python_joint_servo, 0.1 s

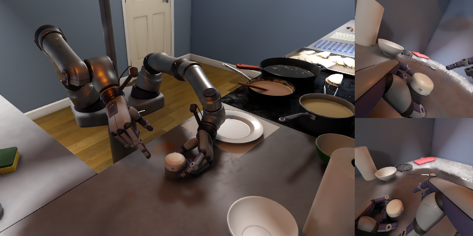R joints -5 40 67 158 -28 -125, 719 -115 108, 26 53 -80, 86 -51 -6, 71, tips 17 -13 135, 28 114 137, 6 36 99, -11 30 88. L joints -8 72 29 53 39 -15, 774 -42 18, 1 -89 -46, -99 5 -12, 45, tips 17 -5 137, 27 -97 138, 6 -36 99, -11 -31 88. Camera 1311 -328 564, -76 40 -52, 47 88 0
right.servo_j([-0.081, 0.699, 1.166, 2.758, -0.496, -2.178])
right.gripper.move(0.071)
right.move_thumb(0.017, -0.013, 0.135)
right.move_index(0.028, 0.114, 0.137)
right.move_middle(0.006, 0.036, 0.099)
right.move_ring(-0.011, 0.030, 0.088)
left.servo_j([-0.140, 1.263, 0.513, 0.920, 0.684, -0.261])
left.gripper.move(0.045)
left.move_thumb(0.017, -0.005, 0.137)
left.move_index(0.027, -0.097, 0.138)
left.move_middle(0.006, -0.036, 0.099)
left.move_ring(-0.011, -0.031, 0.088)

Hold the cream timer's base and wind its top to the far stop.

right.servo_j([-0.081, 0.710, 1.157, 2.756, -0.495, -2.176])
right.gripper.move(0.058)
right.move_thumb(0.016, -0.003, 0.137)
right.move_index(0.027, 0.106, 0.138)
right.move_middle(0.005, 0.037, 0.099)
left.servo_j([-0.140, 1.264, 0.512, 0.921, 0.684, -0.263])
left.gripper.move(0.036)
left.move_thumb(0.016, -0.013, 0.137)
left.move_index(0.026, -0.088, 0.138)
left.move_middle(0.005, -0.036, 0.098)
left.move_ring(-0.011, -0.031, 0.087)
